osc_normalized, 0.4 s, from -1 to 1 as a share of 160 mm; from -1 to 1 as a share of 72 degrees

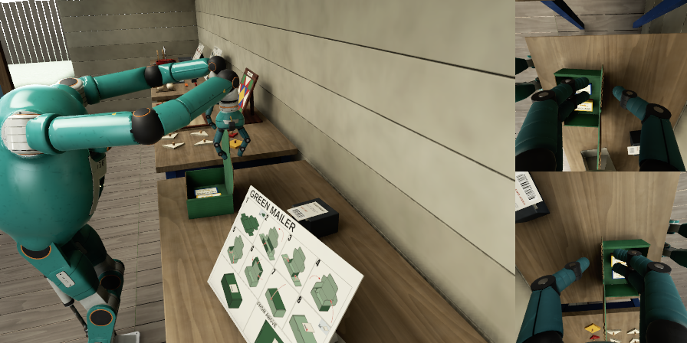R 587 -155 1036, 0 1 -100, -100 1 0, 34, tips 0 -26 145, 12 25 146, -12 25 146. L 586 173 1033, -2 1 -100, 100 -1 -2, 34, tips 0 26 145, 12 -25 147, -12 -25 147. Base. Camera 450 -1298 1500, 17 89 -42, 98 -20 -3

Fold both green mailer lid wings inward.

[0.006, -0.009, -0.266, 0.000, -0.006, 0.028, 0.65, 0.000, 0.040, 0.003, 0.000, -0.044, 0.003, 0.000, -0.039, 0.004, -0.010, -0.002, -0.267, 0.000, -0.007, -0.007, 0.67, 0.000, -0.037, -0.002, 0.000, 0.037, 0.000, 0.000, 0.033, -0.001, 0.000, 0.000, 0.000]
